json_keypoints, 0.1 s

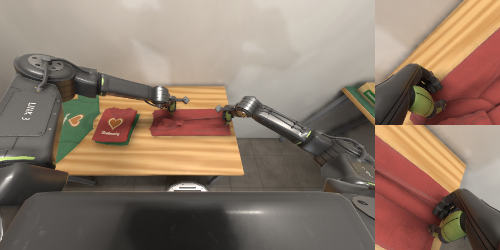R 473 -209 25, -15 0 -99, 99 1 -15, 21, tips 15 29 124, 21 65 126, 4 64 125, -12 65 122, -28 67 109. L 530 83 33, -11 1 -99, -99 12 11, 21, tips 15 -29 124, 21 -65 126, 4 -65 125, -12 -65 121, -27 -67 109. Base. Head 0 58. Camera 93 -1 597, 53 0 -85, 0 -100 0
{"right": {"points": [491.0, -209.9, 144.0, 452.8, -209.7, 28.4, 493.2, -209.2, 22.3], "thumb": [15.2, 28.7, 124.3], "index": [20.7, 64.7, 125.6], "middle": [4.1, 64.4, 125.3], "ring": [-12.3, 64.7, 122.0], "little": [-27.8, 67.2, 109.1]}, "left": {"points": [542.9, 81.9, 152.8, 510.0, 85.8, 35.7, 550.4, 80.9, 31.3], "thumb": [14.9, -29.1, 124.2], "index": [20.8, -64.9, 125.6], "middle": [3.8, -65.1, 124.8], "ring": [-12.4, -65.5, 121.3], "little": [-27.4, -67.1, 108.8]}, "base": [0.0, 0.0, 0.000], "head": [0.001, 1.012]}

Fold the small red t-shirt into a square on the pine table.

{"right": {"points": [493.5, -209.9, 144.1, 462.7, -209.7, 26.3, 503.5, -209.2, 22.8], "thumb": [14.9, 28.2, 124.8], "index": [20.7, 64.6, 125.5], "middle": [4.1, 64.3, 125.3], "ring": [-12.7, 64.5, 121.8], "little": [-27.5, 66.8, 108.9]}, "left": {"points": [551.2, 84.7, 153.2, 524.3, 86.7, 34.5, 564.8, 82.9, 32.3], "thumb": [14.9, -29.2, 124.2], "index": [20.7, -65.1, 124.7], "middle": [3.8, -65.2, 124.9], "ring": [-12.6, -65.4, 121.7], "little": [-28.1, -66.4, 109.5]}, "base": [0.0, 0.2, 0.000]}
